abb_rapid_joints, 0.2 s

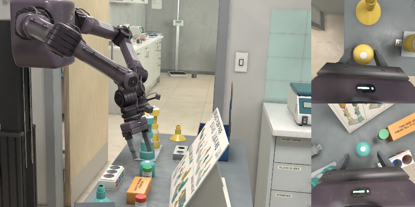R joints 83 47 -115 99 -53 -30 -21, 515 -252 948, 35 -14 -93, -35 -94 0, 86. L joints 68 54 -111 104 -34 -35 -56, 459 227 889, 37 -1 -93, -3 -100 0, 65. Torso joints 891. Base. Camera 809 -1736 1471, -16 96 -22, 98 17 3
T_ROB_R: MoveAbsJ [83.2,47.2,-115.3,99.2,-52.8,-30.2,-21.4], vmax, fine, tool0;
T_ROB_R: g_MoveTo 86.4;
T_ROB_L: MoveAbsJ [68.1,54.2,-111.4,103.7,-34.4,-35.1,-55.6], vmax, fine, tool0;
T_ROB_L: g_MoveTo 65.2;
Set_torso [891.2];
Set_base [0.0,0.0,0.0];

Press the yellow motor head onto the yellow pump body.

T_ROB_L: g_MoveTo 45.3;
